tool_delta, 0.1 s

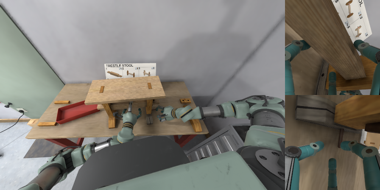R 127 619 377, -45 75 49, 27 -40 87, 39, tips 0 -28 146, 24 13 146, -24 14 146. L -71 542 377, 6 21 98, 1 -98 21, 94, tips 0 55 147, 48 -28 147, -48 -28 147. Base. Camera 669, 0 75 67, 100 0 0

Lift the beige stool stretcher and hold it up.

R503486494503494495504t500498500i502502500m498501500 L503505519500500500489t500495500i492505500m508505500 B500500500
